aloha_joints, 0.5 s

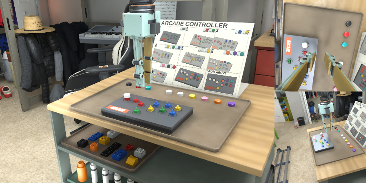R joints -16 53 92 0 36 -74, 846 235 93, -1 0 -100, 100 -1 -1, 35. Torso joints 150. Camera 35 -286 418, 77 53 -36, 55 -83 -4
[-0.280, 0.917, 1.602, 0.003, 0.637, -1.283, 0.20, 0.150]

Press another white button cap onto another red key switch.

[-0.209, 1.019, 1.361, 0.002, 0.761, -1.354, 0.20, 0.150]
